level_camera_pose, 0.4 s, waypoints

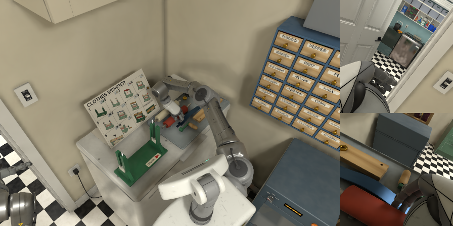R 48 1091 998, 4 97 24, 77 12 -63, 52, tips 13 17 134, 26 84 135, 7 85 135, -11 43 71. L -567 748 454, 15 44 89, 99 -7 -13, 104, tips 9 10 133, 25 -112 135, 6 -113 135, -11 -113 131. Base. Camera 1124, 1 73 68, 100 -1 0
R512773499504597524577512437052t500500500i500500500m500500500r500500500 L358687363515544589599493487104t500500500i500500500m500500500r500500500 B500500500

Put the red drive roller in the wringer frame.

R512773499505597523577511437037t501513499i500492500m499492499 L358687363515544588599493486104 B500499500
